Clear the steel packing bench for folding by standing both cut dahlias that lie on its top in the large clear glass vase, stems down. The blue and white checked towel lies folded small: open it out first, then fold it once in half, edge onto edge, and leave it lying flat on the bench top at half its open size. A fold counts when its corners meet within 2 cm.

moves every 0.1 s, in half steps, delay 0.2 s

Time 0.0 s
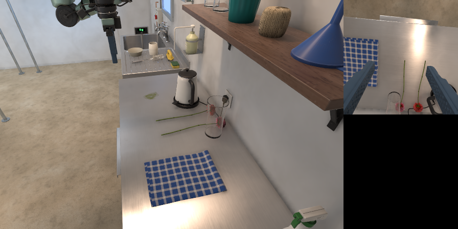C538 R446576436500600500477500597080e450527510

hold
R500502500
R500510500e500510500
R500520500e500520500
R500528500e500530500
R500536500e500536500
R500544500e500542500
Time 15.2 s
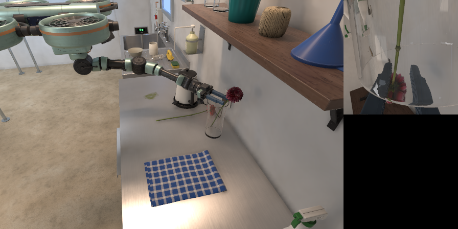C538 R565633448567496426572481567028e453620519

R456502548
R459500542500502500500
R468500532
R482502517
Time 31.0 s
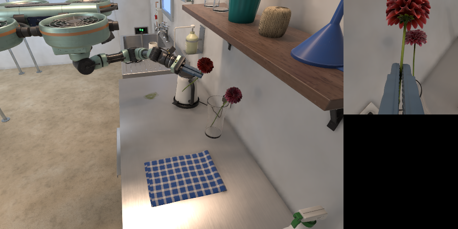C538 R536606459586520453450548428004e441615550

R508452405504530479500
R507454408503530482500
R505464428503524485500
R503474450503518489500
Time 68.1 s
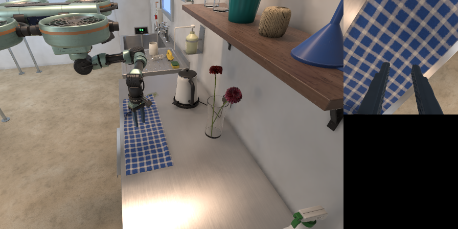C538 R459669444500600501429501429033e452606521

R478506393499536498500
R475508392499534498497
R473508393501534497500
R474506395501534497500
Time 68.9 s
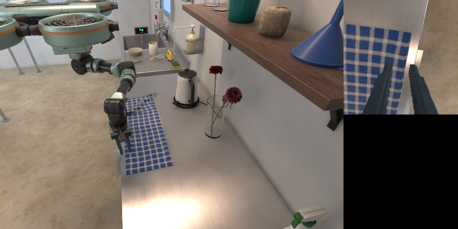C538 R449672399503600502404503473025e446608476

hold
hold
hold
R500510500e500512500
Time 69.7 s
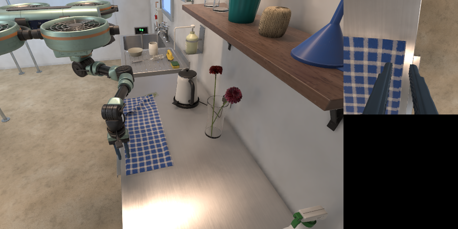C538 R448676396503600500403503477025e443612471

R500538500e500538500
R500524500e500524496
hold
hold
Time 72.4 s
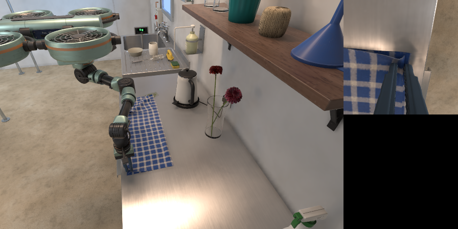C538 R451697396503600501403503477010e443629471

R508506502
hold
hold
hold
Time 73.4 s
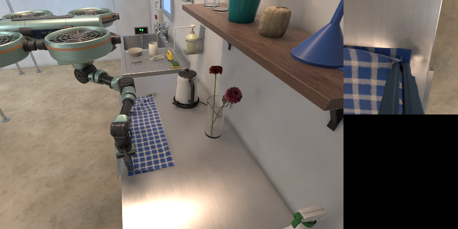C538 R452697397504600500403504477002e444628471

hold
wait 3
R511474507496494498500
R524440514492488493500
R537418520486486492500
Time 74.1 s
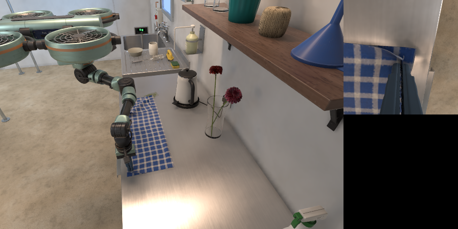C538 R452697397504600500403504477002e444629471

R545410527485484490500
R551410533485482490500
R555414535485482490500
R564422539485484490500
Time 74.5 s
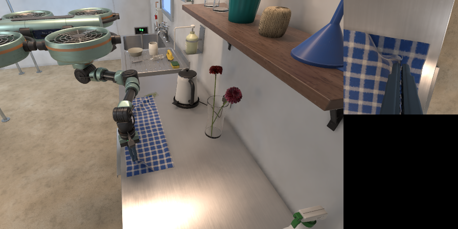C538 R460681401510599492406507467002e448620481

R572430542484484488500
R579442542484482488500
R587454543484482488500
R596466542484482488500
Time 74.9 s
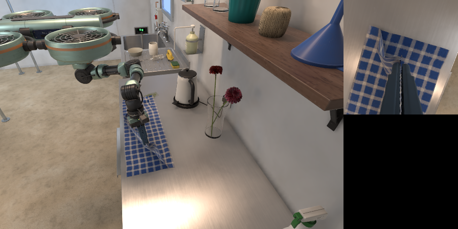C538 R474664409520596482412510454002e451612495

R601476539484482488500
R604490533484482488500
R605502527483482487500
R602522522483482487500
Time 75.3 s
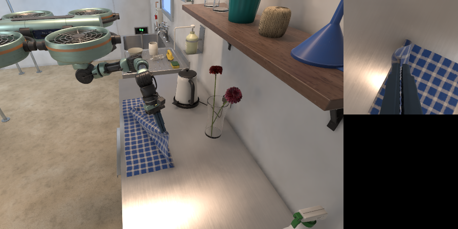C538 R494655419531592474420510441002e452611506

R600538514484482488500
R596552510486482487500
R591560506486482487500
R584568502484482488500
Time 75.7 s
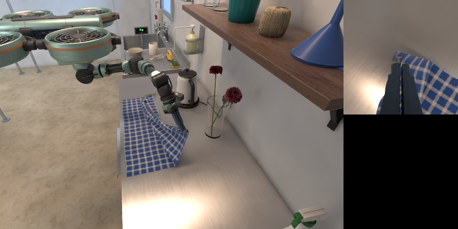C538 R517659424542585468430509430002e453616509

R580572498483482487500
R570574494483484487500
R559572490485486490500
R545564490488486491500
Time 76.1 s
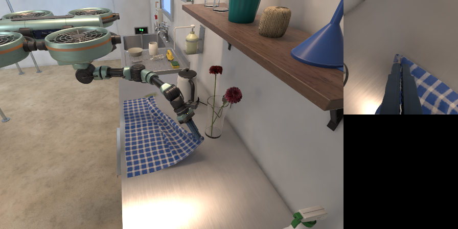C538 R536674425554577466441506420002e454627505

R533554490491488492500
R525546491492492493500
R520540491493492495500
R513526495
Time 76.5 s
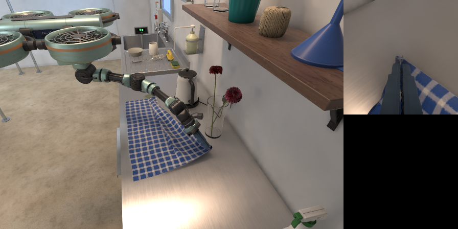C538 R547688423562570465449502414002e452636497

hold
hold
hold
hold
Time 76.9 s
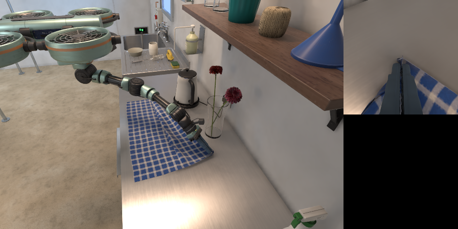C538 R550694422565567464452500412002e451640493

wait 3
R502500499499500498500
R507498496495500491500
R513498495491500484500
R520500491487500477500
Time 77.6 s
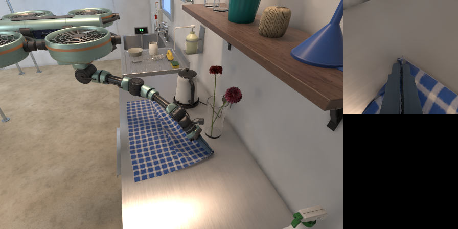C538 R550693422566566464452500412002e451640493

R523504487485500474500
R523508487488500475500
R521508488490500483500
R514506492494500490500
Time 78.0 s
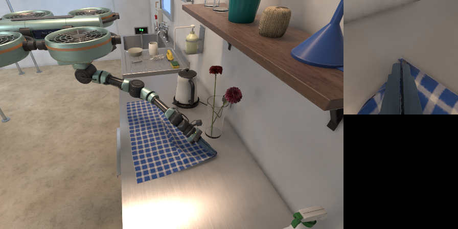C538 R554694420576550459452500412002e450644495

hold
hold
hold
hold
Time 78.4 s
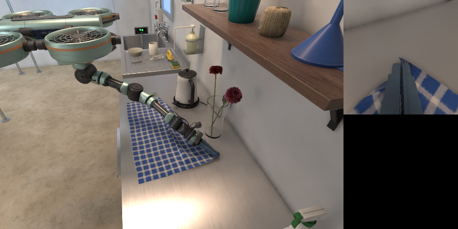C538 R557694419579543457452500412002e449648491

hold
R502504503501500502510
R504506507501500502514
R506506510
R505498513500498500508
R504480523
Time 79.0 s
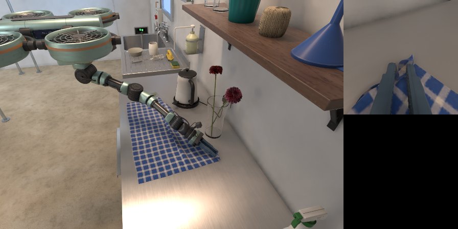C538 R557695419579544457452500412016e449648491

R496460525501500502512
R473448518505504509500
R446452503512506516506
R431472491517508522500
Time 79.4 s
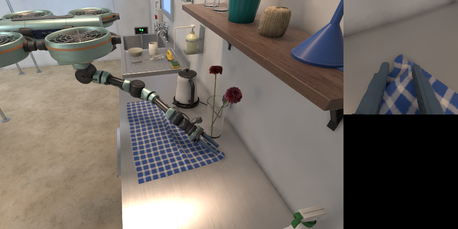C538 R557689424579545457452500412035e450646498

R427492484522508527506
R426502483523510528500
R425502481521510529506
R425498481521510529500
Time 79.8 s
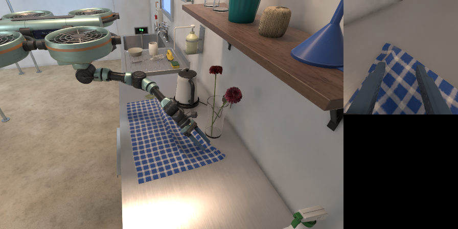C538 R542684422567563461447504415047e453637507

R425496481521510529506
R424498484521510529500
R427498484523508528506
R428496486523508528500
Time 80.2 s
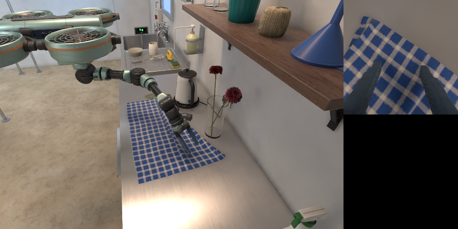C538 R525684418549581468440504420059e453630503

R425496485521510529506
R426496487521510529500
R426494487520508528506
R427494484522508527500
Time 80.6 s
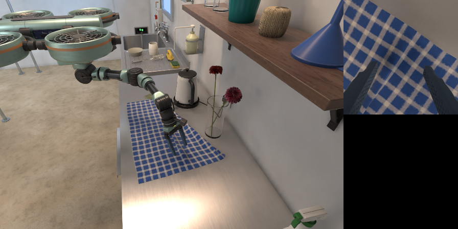C538 R509683415528594480433504426071e452625494

R429498485522508527500
R444516491516506521500
R465534495511504515500
R483528498
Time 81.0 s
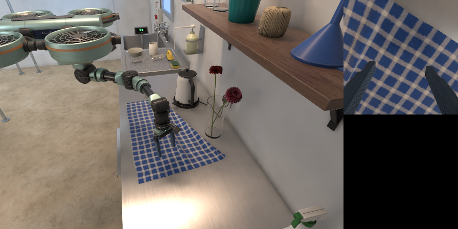C538 R493682412507600494428501430077e448623480

hold
R501500502500500500500
hold
hold
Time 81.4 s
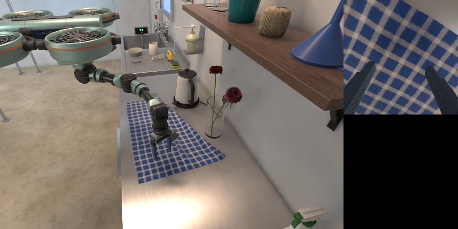C538 R490687412503600497427500431077e446625476

R499500498
hold
R499500498
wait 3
R500522500
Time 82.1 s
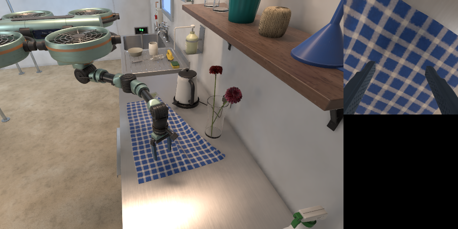C538 R490687411503600497427500431077e446625476

R500544500
R502546499
R502536499
R500528500
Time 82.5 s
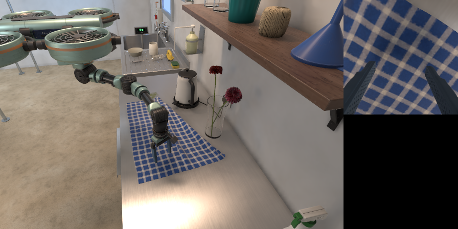C538 R490693411502600497427500431077e446627476

R500520500
R500512500
hold
hold
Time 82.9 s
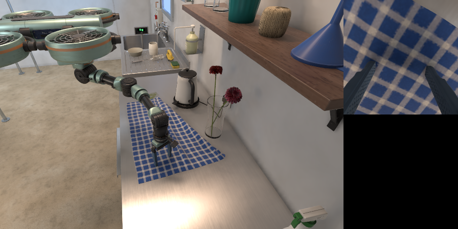C538 R490698411503600497427500431077e446630475

R499506487498500497500
R499504473494502494500
R497504463492502493503
R499504457491500492500
R497504451490500490500
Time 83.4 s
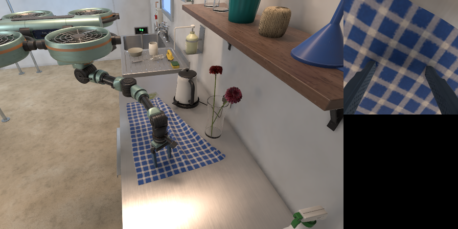C538 R490698409505600495427500432077e445631474

R497504446489502488500
R497504442486502487500
R498504439485502486500
R498504436485502486500
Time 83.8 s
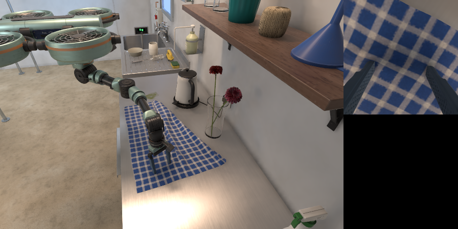C538 R489697399512599488427500432080e444631471

R497504435482502485500
R496504433481502483500
R496504433481502483500
R496506436482502485500
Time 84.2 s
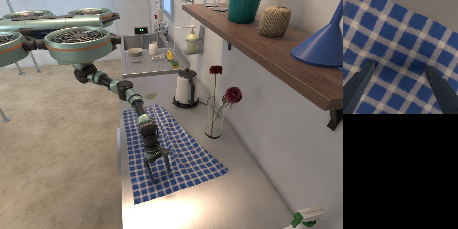C538 R489697386522595476426500433080e442632468

R497506437482502485500
R496506440482502485500
R496506445484500484500
R496506449485500486500
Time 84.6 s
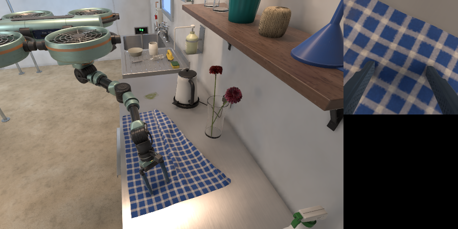C538 R488697372532587463425500434080e439634465

R498506455487502489500
R499506462488502491500
R498502469490500490500
R495478482494500494500
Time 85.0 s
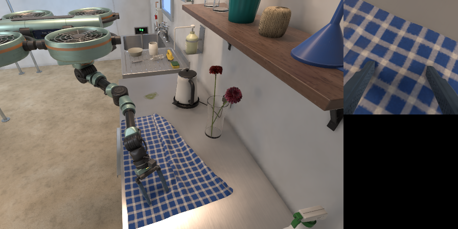C538 R488696361541579453424500435080e436636461

R492450502500500500496
R498432536506500506500
R499436567513502511494
R507456597522502518500
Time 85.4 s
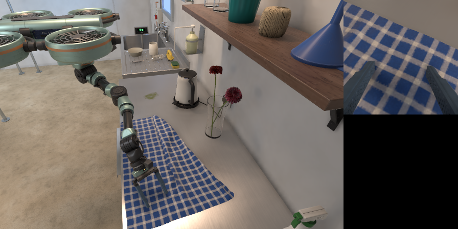C538 R487691358544575450424500435079e436634461

R508474620526502522495
R509482629528502525500
R508484631531502526495
R509482629530502524500
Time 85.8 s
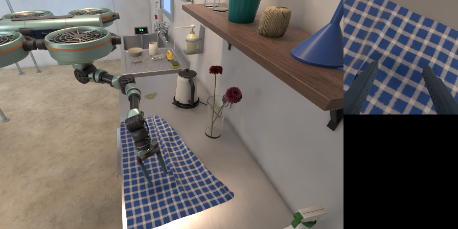C538 R488681377534585461424501435068e446625475

R507482629530502524496
R507482634530502524500
R505484638527504524496
R499488636523504519500
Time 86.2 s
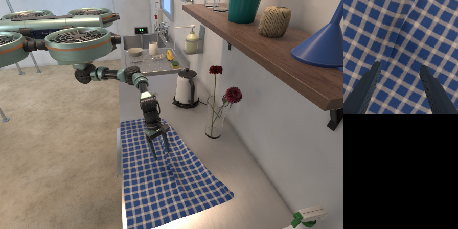C538 R490677406517596480423501436059e450620488

R495492636518504515497
R491498637513506511500
R487504634508508507497
R483508632505508504500
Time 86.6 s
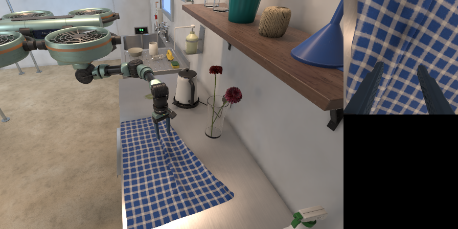C538 R490674435503600496421500439052e453616504

R482510626502506503500e478508614
R483510604501506502500e474512596
R487508579
R494504542
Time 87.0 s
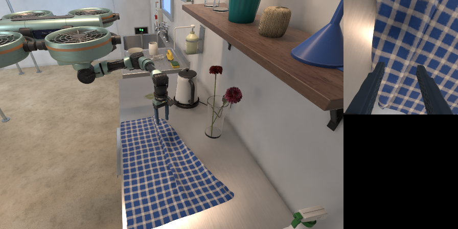C538 R487676464500600500418500443049e450617530

hold
R500500500
hold
R503504501500502500489
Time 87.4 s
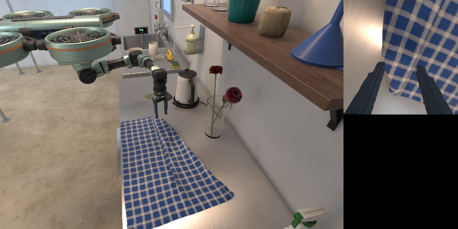C538 R485676474500600500417500444049e447618539

R516524504
R530546508500500500484
R540560509
R541564511
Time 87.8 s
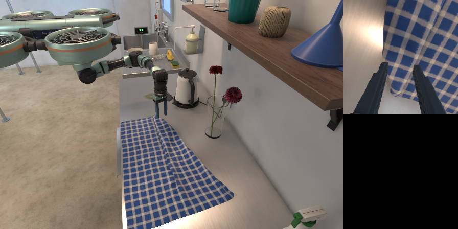C538 R486679475500600500416500445038e447619539

R527554507
R513540502
R503530501
R500526500
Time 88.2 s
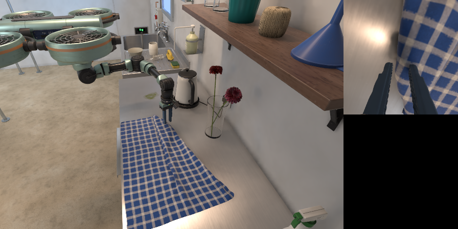C538 R494691477500600500416500445025e448625537

R500516500
hold
hold
hold
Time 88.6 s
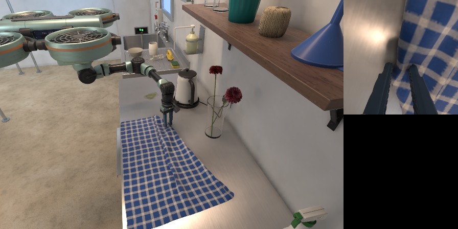C538 R494697477500600500416500445025e448628536

hold
hold
R501500502
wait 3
R499500498500500500493
R496500498500500500487
R495500496
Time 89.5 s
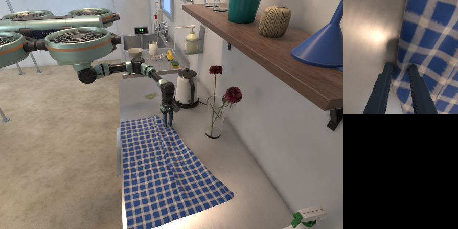C538 R495697477500600500417500445024e448628536

R496500498500500500494
R494500497
R494504497
R494506497
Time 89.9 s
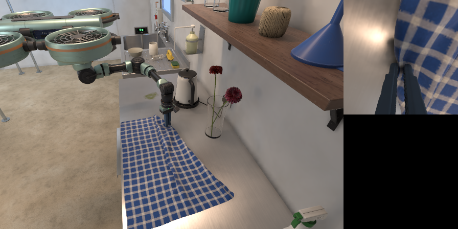C538 R494696476500600500417500445008e448628536

R494506497
hold
hold
hold
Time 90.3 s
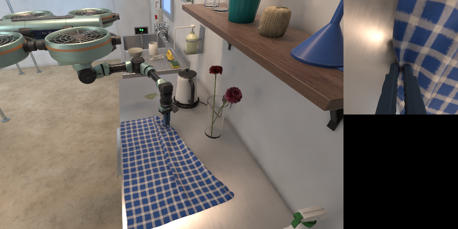C538 R493696476500600500416500445008e448628537

R504506502500500500508
R507506505500500500514
R507506505
R506496503
R501470502
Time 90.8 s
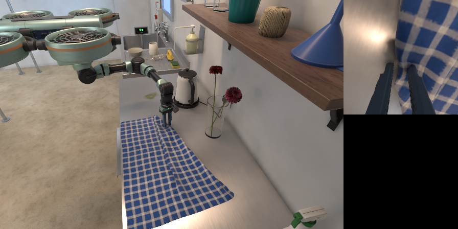C538 R494697476500600500417500445022e448628537

R492448502502504499500
R469454506502514496500
R443472509501526495500
R428488511503532494500
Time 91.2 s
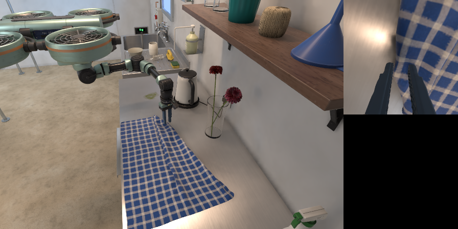C538 R492690477501600500415501447022e448625537

R428498511503532494497
R445514508502526496500
R464524505502518499500
R483518503
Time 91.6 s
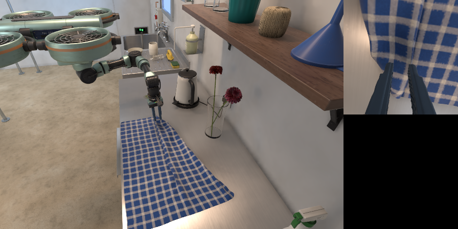C538 R478688479507600502406507468019e443621546

R494506501
R498502501500500500500
hold
hold
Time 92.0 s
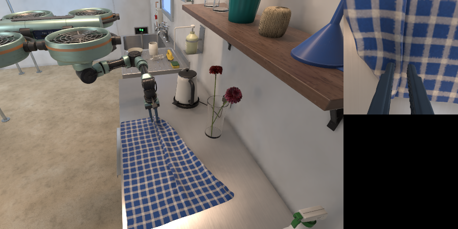C538 R474691480507600502404508473019e442622549

hold
R504512500500500507503
R505524501496500514500
R504530500497500511500
R502526499
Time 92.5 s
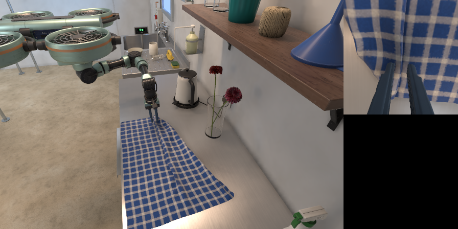C538 R475692480506600502404506473021e442623548

R500516500
R500506500500500500500
hold
hold
